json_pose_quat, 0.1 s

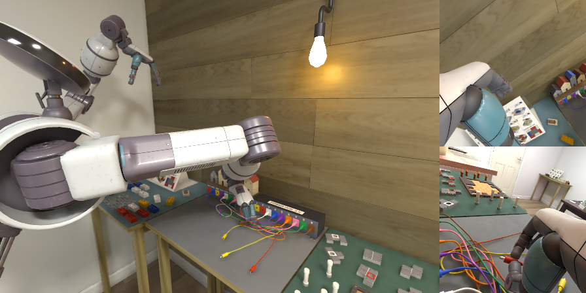R 686 -287 49, 6 -32 -95, -69 -70 19, 0, tips 24 44 133, 27 68 135, 9 56 78. L 544 251 647, 0 0 -100, -100 0 0, 119, tips 21 14 152, 30 -130 154, 6 -130 154. Base. Camera -18 -770 570, 71 67 -22, 69 -73 -2
{"right": {"position": [0.686, -0.287, 0.049], "rotation": [0.140, 0.917, -0.364, 0.088], "gripper": 0.000, "thumb": [0.024, 0.044, 0.133], "index": [0.027, 0.068, 0.135], "middle": [0.009, 0.056, 0.078]}, "left": {"position": [0.544, 0.251, 0.647], "rotation": [0.000, -0.707, 0.707, -0.001], "gripper": 0.119, "thumb": [0.021, 0.014, 0.152], "index": [0.030, -0.130, 0.154], "middle": [0.006, -0.130, 0.154]}, "base": [0.000, 0.000, 0.000]}

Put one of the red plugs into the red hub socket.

{"right": {"position": [0.717, -0.272, 0.044], "rotation": [0.141, 0.968, -0.171, 0.118], "thumb": [0.026, 0.058, 0.126], "index": [0.030, 0.055, 0.127], "middle": [0.009, 0.055, 0.078]}, "left": {"position": [0.543, 0.251, 0.647]}}
